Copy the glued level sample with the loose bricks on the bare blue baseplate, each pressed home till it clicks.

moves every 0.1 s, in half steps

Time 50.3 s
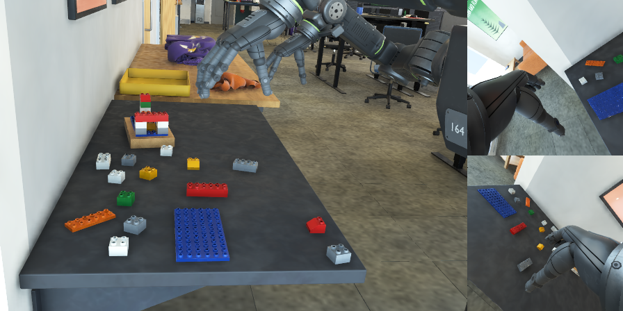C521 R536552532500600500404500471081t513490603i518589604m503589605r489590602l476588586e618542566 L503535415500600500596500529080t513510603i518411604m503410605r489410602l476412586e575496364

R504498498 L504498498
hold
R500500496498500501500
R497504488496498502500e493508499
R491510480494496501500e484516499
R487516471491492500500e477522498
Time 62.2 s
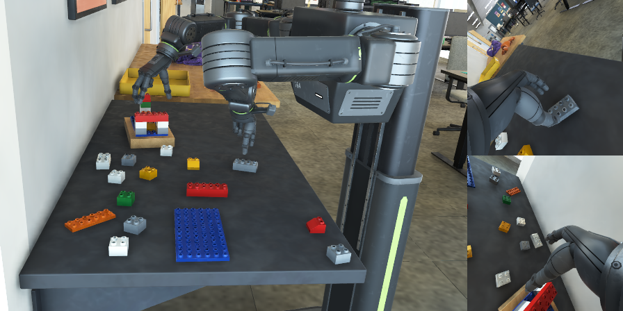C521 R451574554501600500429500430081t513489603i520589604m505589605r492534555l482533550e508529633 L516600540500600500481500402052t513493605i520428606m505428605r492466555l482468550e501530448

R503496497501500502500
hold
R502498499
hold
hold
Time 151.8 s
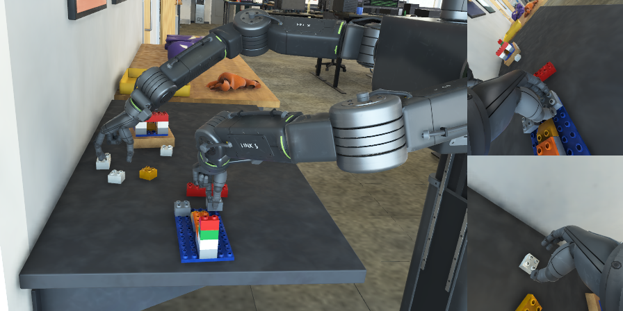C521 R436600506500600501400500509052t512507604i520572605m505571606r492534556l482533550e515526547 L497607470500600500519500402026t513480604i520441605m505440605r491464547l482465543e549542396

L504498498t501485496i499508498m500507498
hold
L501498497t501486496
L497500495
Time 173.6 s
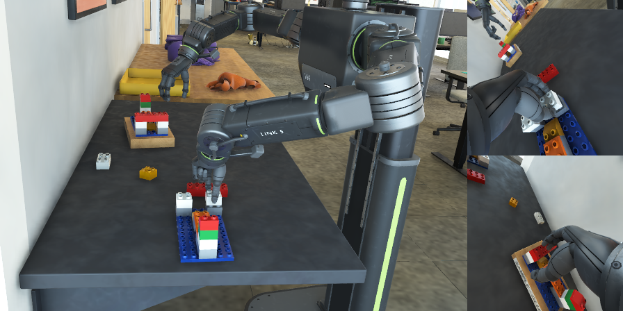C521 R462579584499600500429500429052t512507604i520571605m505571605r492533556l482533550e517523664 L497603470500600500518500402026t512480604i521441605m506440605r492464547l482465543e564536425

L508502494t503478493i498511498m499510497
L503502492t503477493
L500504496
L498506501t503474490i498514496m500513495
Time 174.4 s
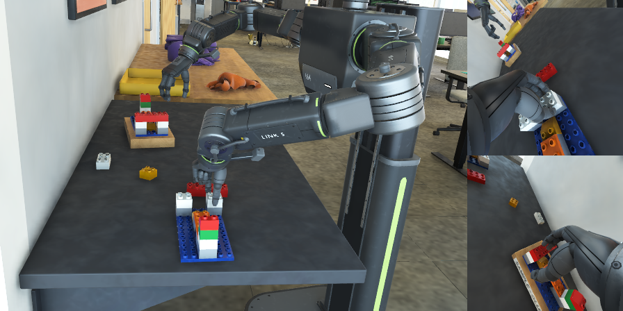C521 R462579584499600500429500429052t512507604i520571605m505571605r492533556l482533550e517523664 L497605469500600500518500402025t513479604i520442605m505442604r492464547l482465543e564536425

hold
hold
L502518499500500500500
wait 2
L502510499
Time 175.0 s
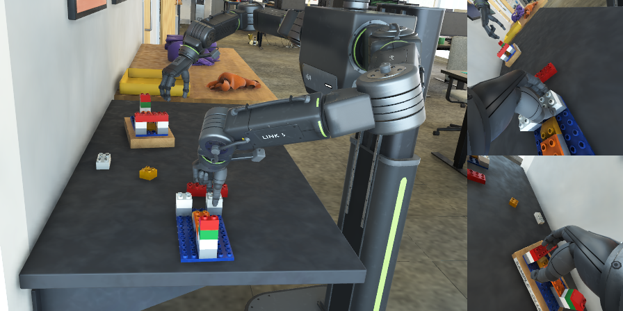C521 R462579584499600500429500429052t512507604i520571605m505571605r492533556l482533550e516523664 L497605469499600500518500402025t513479604i519442605m506442604r492464547l482465543e564537425

L502504499t504466485i499517494m498515494
L500502500t501487497i500506499m499506499
L500498500t500501500i500499500m501500500
L502482499t500501500m501499500
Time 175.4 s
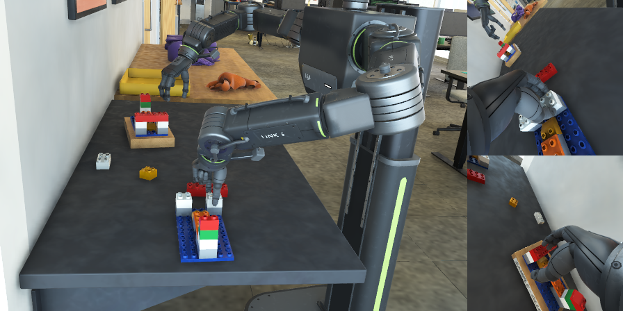C521 R462579584499600500429500429052t512507604i520571605m505571605r492533556l482533550e517523664 L497605470500600500518500402027t513481604i519441605m505441604r492464547l482465543e564537425

L501462502t500501500i499498500m501498500
L500442515t500501500i499498500m500498500
L496432535500504500500t500506499i500494500m500494500r500501501l500500501
L492442568500508500500t500508499i501492500m500492500r500500503l501502502e467478509
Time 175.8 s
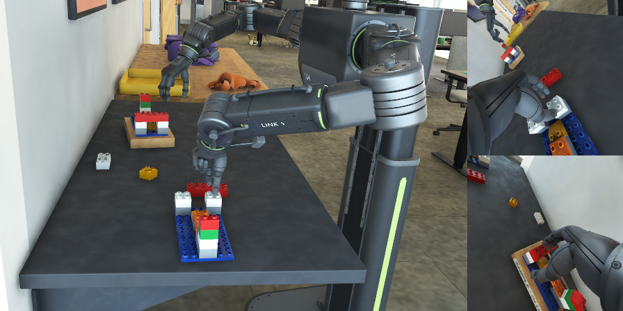C521 R462579584499600500429500429052t512507604i520571605m505571605r492533556l482533550e517523664 L496597471500600500518500402033t513483604i518438605m506438604r492464547l482465543e565534424

L484462598500510500500t500503500i501497500m499497500r500501503l500502504e442482518
L481490617500512500500t500505501i501494501m499494501r500501506l500501503
L481512615500512500500t500505501l500500502
L487532586i501495500r500500503l500499503
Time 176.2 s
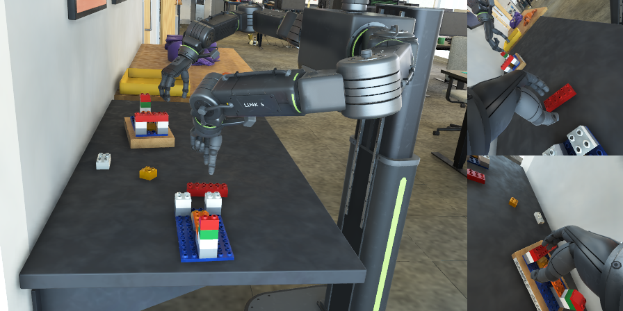C521 R462579584499600500429500429052t512507604i520571605m505571605r492533556l482533550e517524664 L493593488500600499511499401047t513491605i520430606m505431605r492465553l482467546e555532428

L494544554502506499500m500498500r500500502
L500536524t500501500
L502520508l500500501
L501506502501500502500r500501501
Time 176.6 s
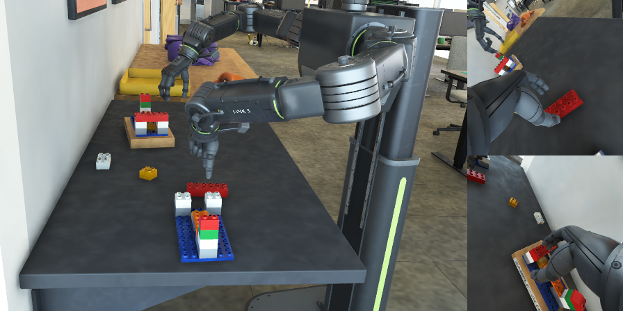C521 R462579584499600500429500429052t512507604i520571605m505571605r492533556l482533550e517524664 L492599495501600500509500400052t513493605i520428605m505429605r492465555l482466549e549536431

hold
hold
Ll501501501
L504512500
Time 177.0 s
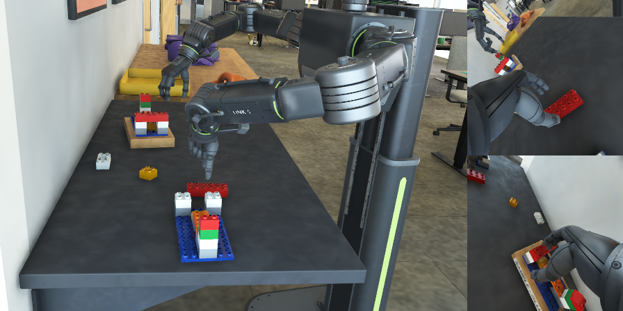C521 R462579584499600500429500429052t512507604i520571605m505571605r492533556l482533550e517524664 L492600496500600500509500400052t513493605i520428605m505429605r492466555l482467550e549536431

L504536500
L503554503
L503562501
L501550502
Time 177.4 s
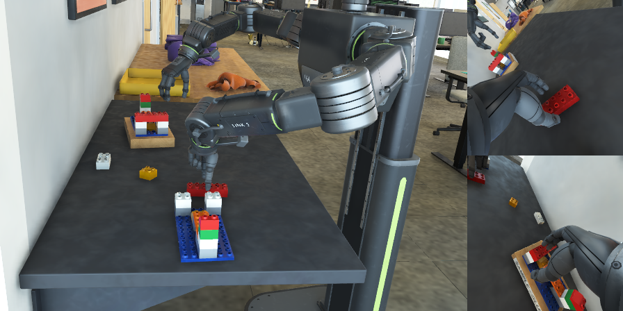C521 R462579584499600500429500429052t512507604i520571605m505571605r492533556l482533550e517524664 L492608496500600500509500400052t513493605i520428605m505429605r492466556l482467550e549540432

L503530501
Lt500495500i500506500m500506500
Lt500489500i500511500m500511500
L502500499t500489500i500512500m500512500
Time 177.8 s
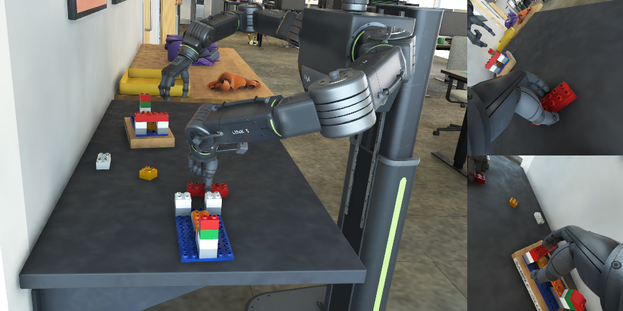C521 R462579584499600500429500429052t512507604i520571605m505571605r492533556l482533550e517524664 L492611496500600500509500400039t513487605i520435605m505436605r492466556l482467550e548542432

Lt500490500i500505500m500505500
Lt500496500i500505500m500505500
Lt500496500
Lt501486496i499508498m500509497r500500499l500500499
Lt503470489i498515496m499515494r500500497l500500498
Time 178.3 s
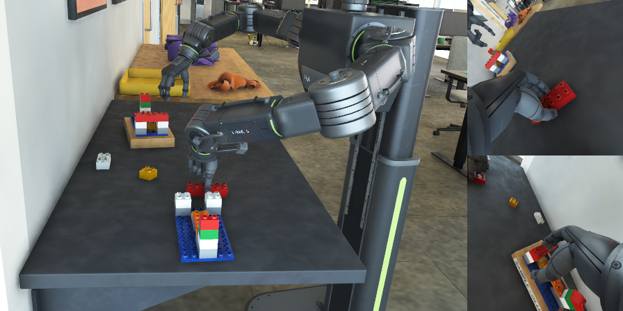C521 R462579584499600500429500429052t512507604i520571605m505571605r492533556l482533550e517524664 L492611496500600500509500400028t513482605i520441605m505441606r492466555l482467550e548542432

L504496498t503468487i498515495m499515493
L502476495t502475491i498512497m499512495l501500498
L502454486t502479493i499511497m500511496r500500498l501500498
L496434453500496500500t501482495i499509498m500509497r500500498e526462479
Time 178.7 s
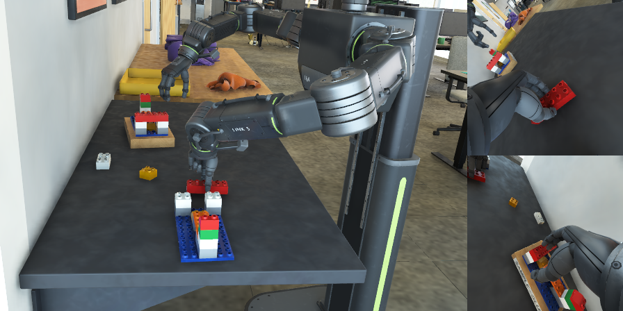C521 R462579584499600500429500429052t512507604i520571605m505571605r492533556l482533550e517524664 L492608495500600500509500400026t513480604i520441605m505442605r492466553l483467547e549540432

L493428417500492500500t501485496i499507498m500507498r500500498l500500498
L490430383500490500500t500488497i499506499m500506498r500500498l500500498
L489440371500488500500t500490498i499504499m500505499r500500498
L490470388500490500500t500491498m500505498r500500498l500499498
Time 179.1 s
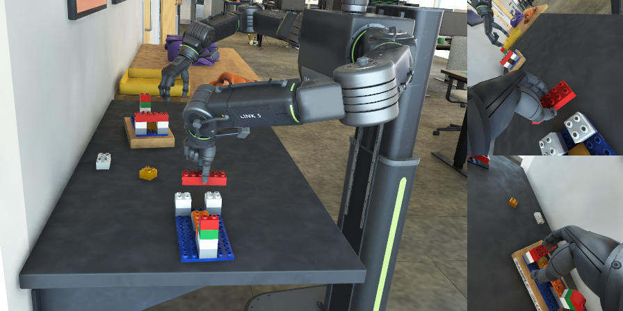C521 R462579584499600500429500429052t512507604i520571605m505571605r492533556l482533550e517524664 L490596479500600500514500401027t513481604i520441605m505441605r492467550l482467545e557535427

L493500419500492500500t500487497i500506499m500506498r500499498
L498514457t501484496i500507498m500508497
L500512480t501481495i499509498m500509497l500499499
Lr500499499
